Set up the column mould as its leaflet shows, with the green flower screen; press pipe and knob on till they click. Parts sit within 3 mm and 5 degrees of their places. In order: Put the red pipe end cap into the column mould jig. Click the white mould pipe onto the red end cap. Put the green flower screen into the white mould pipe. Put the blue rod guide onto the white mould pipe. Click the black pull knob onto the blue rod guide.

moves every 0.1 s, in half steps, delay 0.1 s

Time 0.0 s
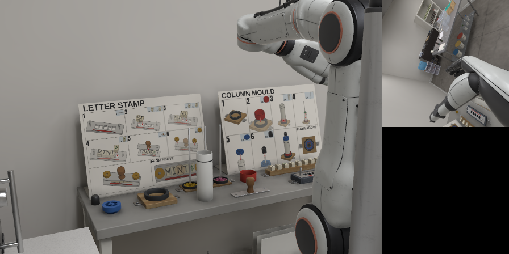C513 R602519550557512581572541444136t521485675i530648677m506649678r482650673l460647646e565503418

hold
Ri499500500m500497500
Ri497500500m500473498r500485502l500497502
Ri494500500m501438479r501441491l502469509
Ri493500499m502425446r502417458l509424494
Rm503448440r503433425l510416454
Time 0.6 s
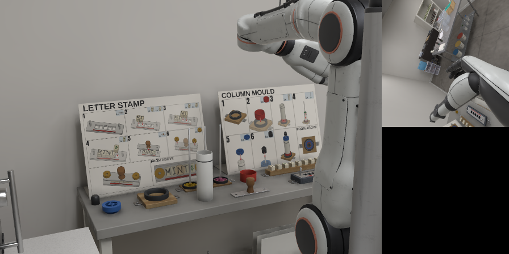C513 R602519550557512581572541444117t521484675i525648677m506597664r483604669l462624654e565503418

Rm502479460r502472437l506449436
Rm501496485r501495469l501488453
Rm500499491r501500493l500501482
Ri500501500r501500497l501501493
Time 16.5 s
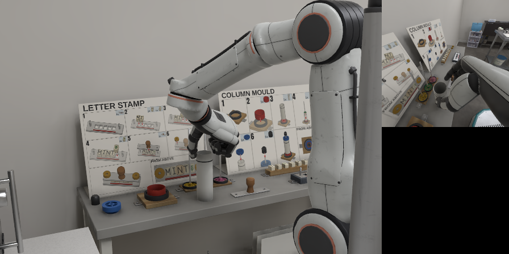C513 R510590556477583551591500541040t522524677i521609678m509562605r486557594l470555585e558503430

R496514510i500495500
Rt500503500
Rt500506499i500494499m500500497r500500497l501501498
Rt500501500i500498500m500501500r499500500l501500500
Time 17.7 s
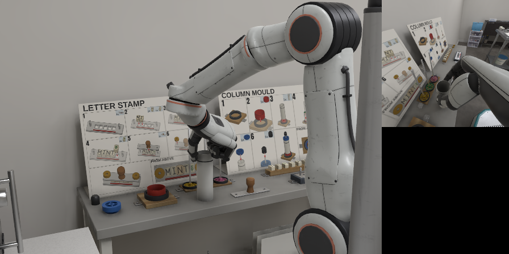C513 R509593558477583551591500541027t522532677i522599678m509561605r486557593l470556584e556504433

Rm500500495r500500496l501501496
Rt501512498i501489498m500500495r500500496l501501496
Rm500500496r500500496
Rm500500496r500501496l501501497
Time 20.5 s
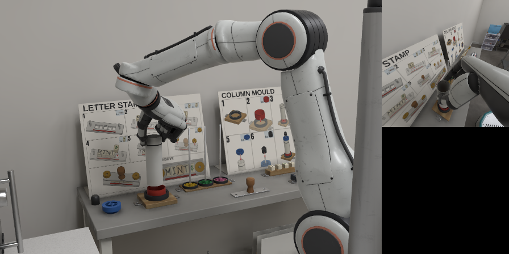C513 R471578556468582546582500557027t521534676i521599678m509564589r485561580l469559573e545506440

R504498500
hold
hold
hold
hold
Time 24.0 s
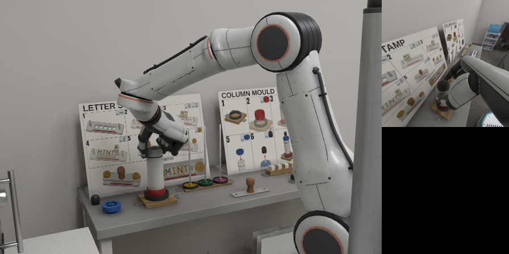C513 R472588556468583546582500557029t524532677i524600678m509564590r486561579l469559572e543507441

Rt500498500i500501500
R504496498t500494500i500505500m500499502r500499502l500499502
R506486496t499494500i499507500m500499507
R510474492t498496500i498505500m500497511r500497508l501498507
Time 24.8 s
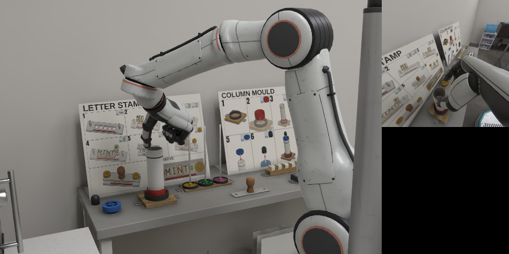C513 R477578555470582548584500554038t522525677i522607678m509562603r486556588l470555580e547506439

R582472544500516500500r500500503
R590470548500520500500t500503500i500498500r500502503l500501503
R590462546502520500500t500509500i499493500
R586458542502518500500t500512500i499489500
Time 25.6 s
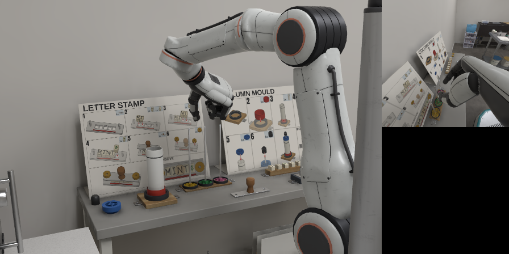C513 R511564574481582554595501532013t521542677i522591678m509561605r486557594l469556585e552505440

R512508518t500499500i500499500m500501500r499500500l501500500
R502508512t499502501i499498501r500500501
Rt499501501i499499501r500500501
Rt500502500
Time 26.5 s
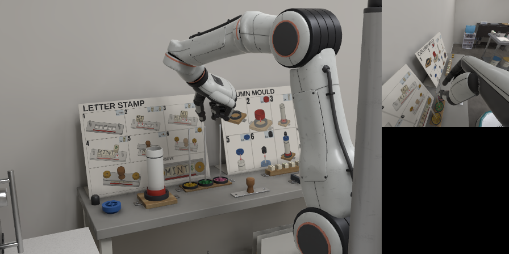C513 R513566577482582555595500531006t521547677i522586678m509562605r486557594l470556585e551506443

R500508504
R500520510
R498532518
R496534522
R494534522
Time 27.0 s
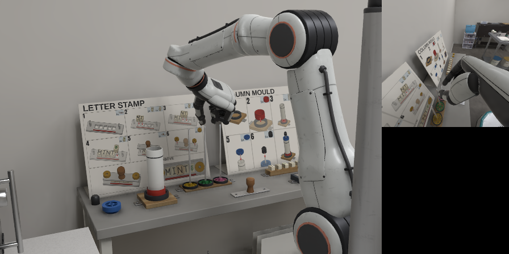C513 R513571580482582555595500531006t521547677i522586678m509562605r486557594l470556585e550506445

R494532522t500503500i500497500
R494524518t500504499i500497499r500500499l500500499
R496518512t500502500i500498500l500500499
R498508506l500499500
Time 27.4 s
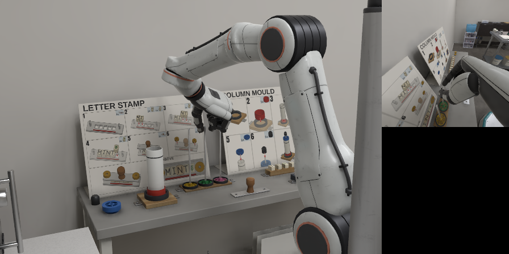C513 R511578585482582555595500531003t521549677i522584678m509562605r486557594l470556585e547508450

Rr500500501l500500501
hold
hold
hold
hold
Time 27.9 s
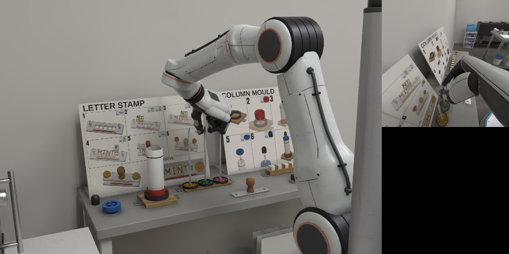C513 R511579586482582555595500531002t521549677i522584678m509562605r486557594l470555585e546509451

hold
R500498496
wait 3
Rt500506500i501495500
hold
Rt500506500i501494500
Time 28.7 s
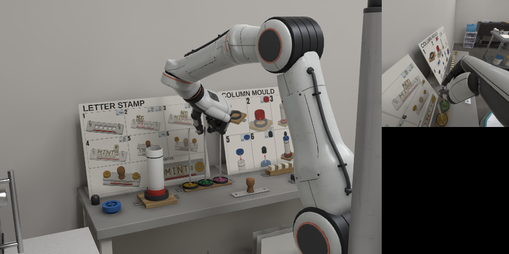C513 R511579586482582555595500531001t521551677i522583678m509562605r486557594l470555585e546509451

Rt500505500i500495500
Rt500503499i500497499r500500499l501500499
Rt500506497i501494497m500500497r500500497l501501497
Rt500507497m500499495r500500496l501500496
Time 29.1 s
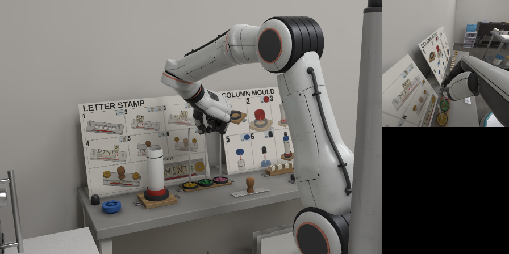C513 R511579586482582555595500531000t521555678i523579679m509562605r486557594l470555585e546509451

Rt501508498i501493498r500500496l501500496
Rm500500495r500500496l501501496
R502492498t501507498m500500495r500500496l501501496
R502480498m500500496r500501496l500501497
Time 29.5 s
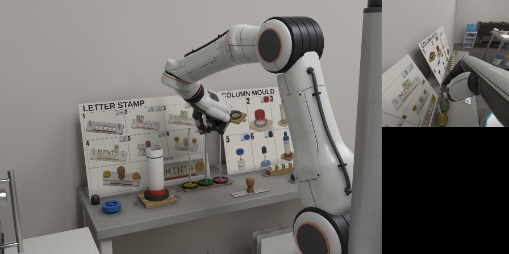C513 R511579586482582555595500531000t521556677i523579678m509562600r486557589l470556580e546509451

R502458492m500500496r500501496l500500497
R502436484m500500496l500501497
R500422470m500501497r499501497
R498414454
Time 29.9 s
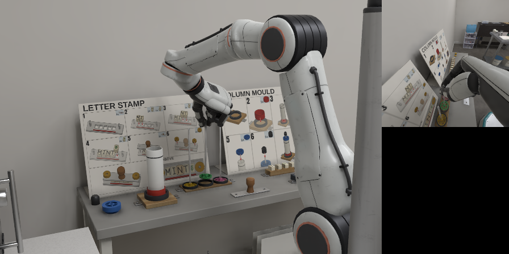C513 R511569584482582555595500531000t521556677i523578678m509562593r486558583l470558575e548507447

R492414444m500501498r499502498l500501499
R480416440
R464422444
R448428452
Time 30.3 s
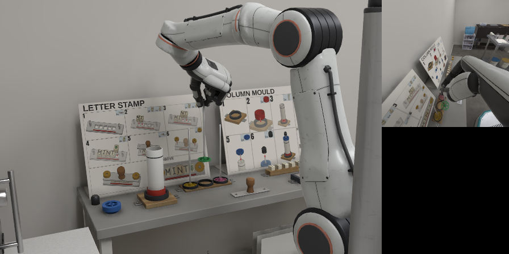C513 R508550572482581555595500531000t521556677i523578678m509563591r485560581l469559574e551505440

R432434458
R424444464498498500500
R418450468
R420458470
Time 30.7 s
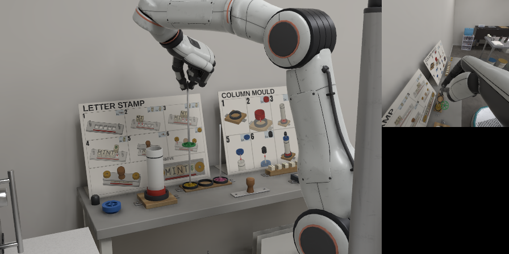C513 R493536563482582555595500532000t521556677i523578678m509563591r485560581l469559574e545507442

R426466474
R436474478
R448484484
R460492488
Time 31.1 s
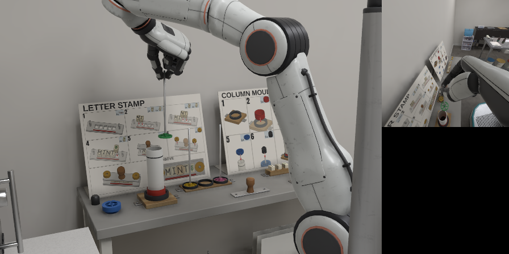C513 R479530558482582554595500531000t521556677i523578678m509563591r485560581l469559574e537509446

R470498490
R480504492
R488508494
R494508496
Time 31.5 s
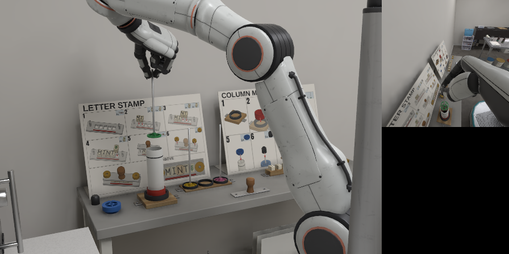C513 R472529555482582554595500532000t521556677i523578678m509563591r485560581l469559574e532512448

R500506498
hold
hold
hold
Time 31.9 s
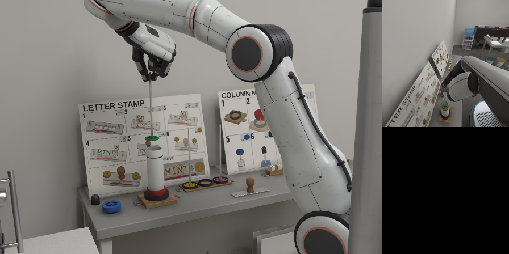C513 R471531555482582554595500532000t521556677i523578678m509563591r485560581l469559574e532512447

hold
hold
hold
hold
hold
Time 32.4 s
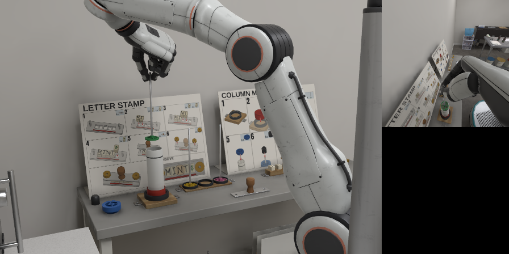C513 R471531555482582554595500532000t521556677i523578678m509563591r485560581l469559574e532512447

hold
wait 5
R506510500
R508522502
R508528504
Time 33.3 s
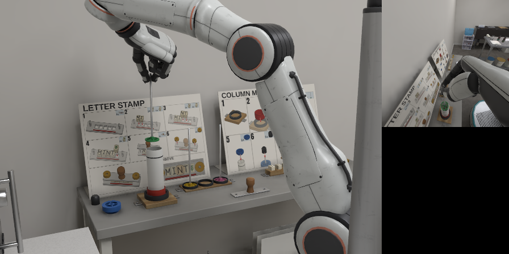C513 R471533555482582554595500532000t521556677i523578678m509563591r485560581l469559574e532512447

R508528502
R506522500
R504516498
R504512498
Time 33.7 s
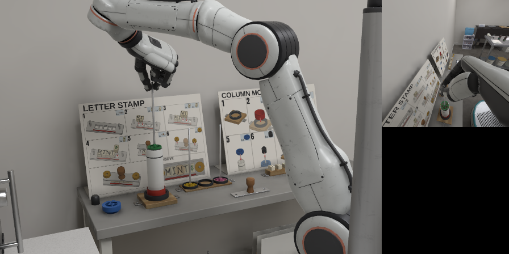C513 R472539556481582554595500532000t521556677i523578678m509563591r485560581l469559574e534510446

R504510498
R502506500
hold
hold
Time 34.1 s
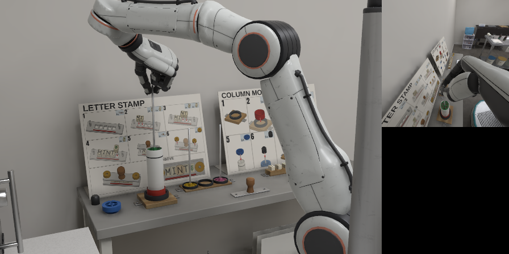C513 R472541556481582554595500532000t521556677i523578678m509563591r485560581l469559574e534510446

R504498498
R504500498
R504508498
R502522498
R502544498502504500500
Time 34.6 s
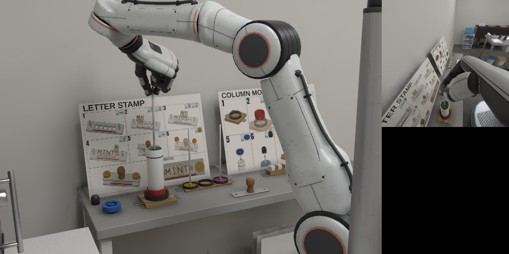C513 R472542556482582554595500532000t521556677i523578678m509563591r485560581l469559574e535510446

R500560498
R500572498500504500500
R500574498500506500500
R500574498500506500500
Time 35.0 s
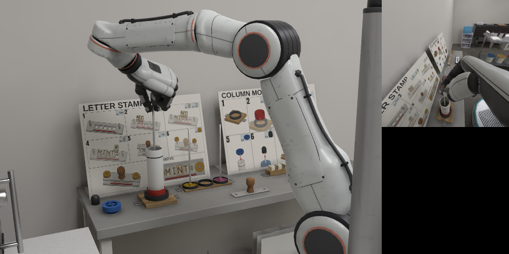C513 R472556556483581556596500529000t521556677i523578678m509563591r485560581l469559574e535510446

R500570498500504500500
R502558498498504500500
R502544498498504500500
R502530498
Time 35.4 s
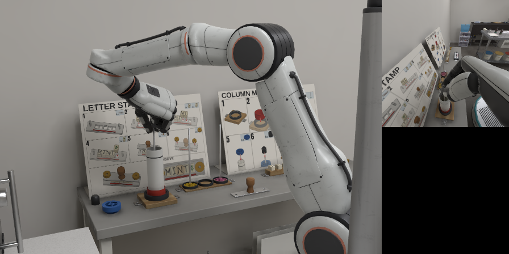C513 R471572556486582556597500525000t521556677i523578678m509563591r485560581l469559574e532512447

R502520498
R504514498
R502512500
R502504500
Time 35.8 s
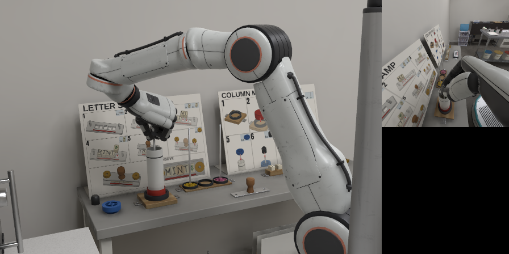C513 R471576556486582556597500525000t521556677i523578678m509563591r485560581l469559574e531512448

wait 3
Rt501503499i501496499
Rt499500500i500499500
Rt500499500i500501500
R502496498t500499500i500502500
R504486494t500498500i499503500
R504476488t500498500i499503500
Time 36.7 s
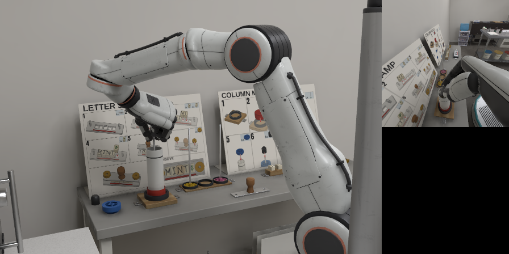C513 R471576556486582556597500525000t521554677i523579679m509563591r485560581l469559574e531512448

R502470474500498502500t500492500i499507500m500500503r500498503l500499502
R500476462500494500500m500501506r500498506
R494498450500488500500m499501506r500499505l501496505
R486526442500486500500m499498508r500500503l501497505
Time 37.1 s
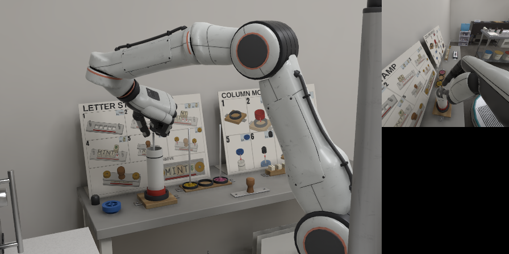C513 R471571550484582556596500528007t521546677i522586678m509564596r486558586l469558576e536509442

R478550438500482500500r500500503l501498504
R472566438500478500500t500499500i499501500m500500503r500500503
R468574444500478500500t500493500i499506500m500500503r500500503l501500503
R464576450498478500500t500488500i499512500m500500503r500500503
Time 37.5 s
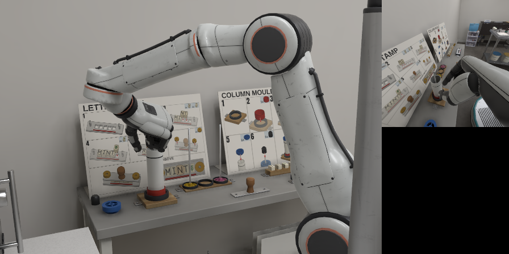C513 R465581538477581553592500540008t521546677i522588679m509562602r486558589l470555581e539507438

R458580458498478500500t500484500i499516500r500500503
R456578466498478502500t500483500i500517500m500500501l500501502
R458570476498480502500t500487500i500513500r500500502
R466558488498484500500
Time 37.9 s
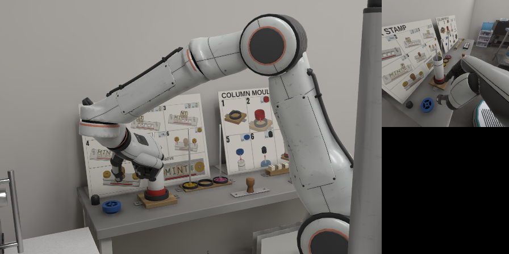C513 R455599528469581549584499554034t521528677i521605679m509562605r486558593l470555584e536508437

R474544500498490500500
R482530508
R490516510
R496510508
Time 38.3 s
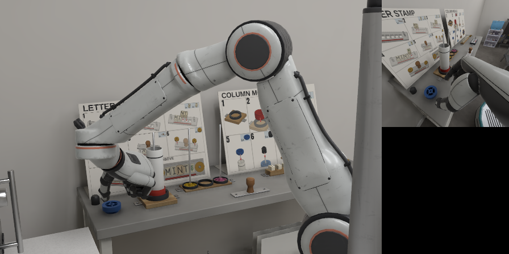C513 R449609527466582546580499560044t521521677i521612679m509562605r486558594l470555585e530511439

hold
R502500500
hold
hold
R498506506
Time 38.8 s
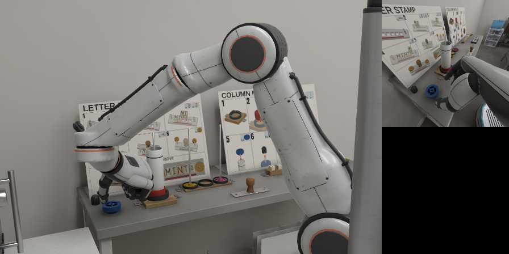C513 R448611528465582546580500560044t521521677i521612679m509562605r486558594l470555585e529511440

R494514512
R488524518
R486526522
R486528524
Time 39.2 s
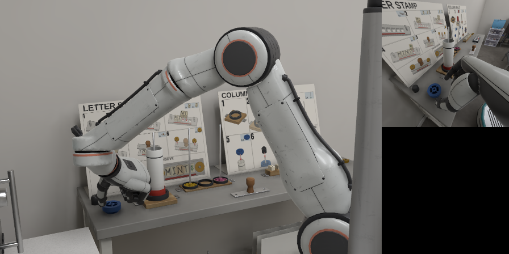C513 R445615531465582546580500560044t521521677i521612679m509562605r486558594l470555585e526513441

R486526522
R488524520
R488522520t500506500i500496500
R490516516t500505499i500497499
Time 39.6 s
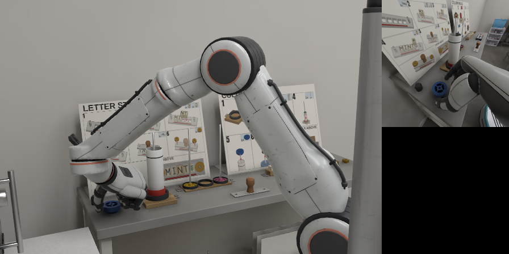C513 R442621537466582546580500560043t521522677i521611679m509562605r486558594l470555585e518518446

R494510510t501508499i501494499m500500497r500500497l501500497
R500504504t500501500i500498500m500499500r500499500l501500500
Rt500503500i500495500m500500499r500500498l500500499
R502498500t500503500i500495500m500500496r500500496l500501497
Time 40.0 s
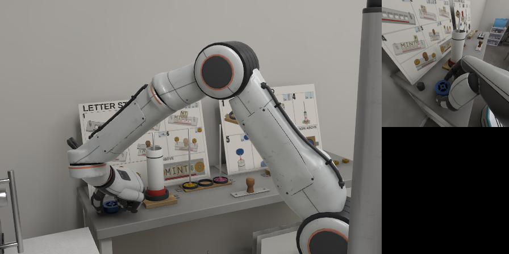C513 R440623538465582546580500560035t521528676i522607678m509561604r486557593l470555584e517519447

Rt500499500i499500500m500500501r500500501l500500501
Ri500502500m500500503
hold
Rt500504500i500495500
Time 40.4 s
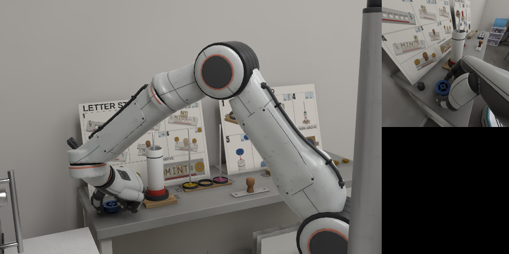C513 R440623538465582546580500560035t522528676i521606678m509562605r486557593l470555584e517519447

Ri500495500
Rt500505500i500495500
Rt500501500i500498500
Rt500504499i500495499m500500496r500501497l501501497
Rm500499495r500500496l501501496
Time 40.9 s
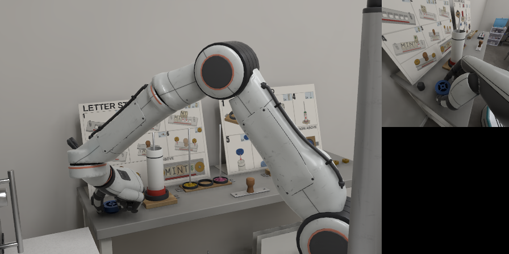C513 R440623538465582546580500560031t522530677i521603678m509562605r486557594l470555585e517519447

Rt500505499i500494499m500500495r500500496
Rm500500495r500500496l500500496
Rm500500496r500500496
Rm500500496r500501496l500501497
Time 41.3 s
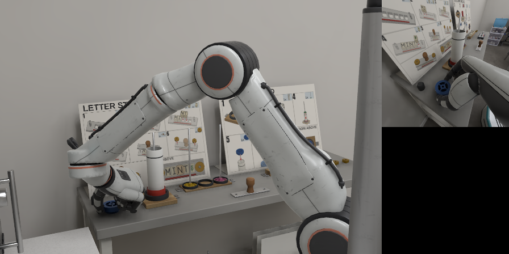C513 R440623538465582546580500560030t522530676i521602678m509562597r486557587l470556579e517519447

hold
R504492500
R504480498m500501499r500501498l500500499
R510456496
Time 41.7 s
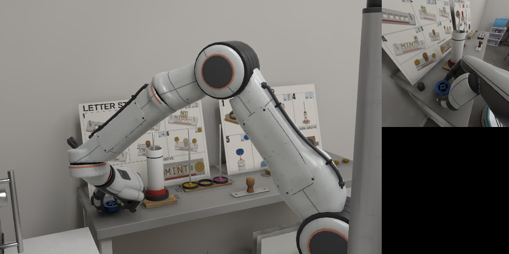C513 R440622538465582546580500560030t521530676i521602678m509562595r486558585l469557577e517519447

R520430494
R536414490
R550410486500498500500
R560408486
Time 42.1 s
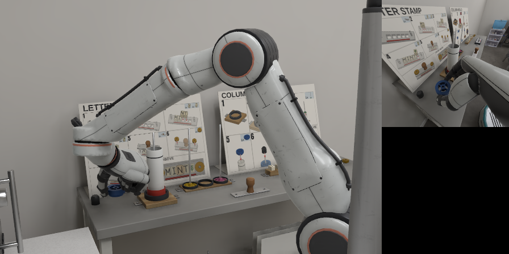C513 R446607536465582546579500561031t521530676i521602678m509563594r486559584l469557576e525514443

R568414488
R570414494
R570414502500500500500
R570416514
